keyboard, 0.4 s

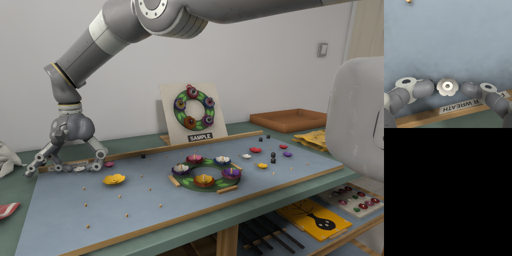R -338 305 625, 0 100 0, -99 0 -10, 38, tips 0 -32 158, 30 124 157, 0 29 160, -30 125 157. Base. Camera 327, 0 27 96, 100 0 0

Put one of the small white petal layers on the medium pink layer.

> x9 thumb 0 5 0 middle 0 -6 -1
